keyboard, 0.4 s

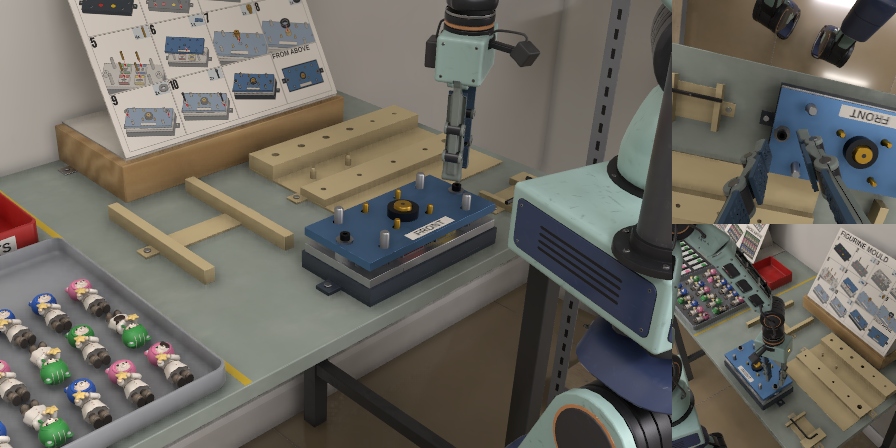R 174 524 1154, 0 100 1, -33 1 -94, 34. Base. Camera 1436, 1 48 88, 100 -2 0

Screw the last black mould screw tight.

> a32 r65 s15 z26
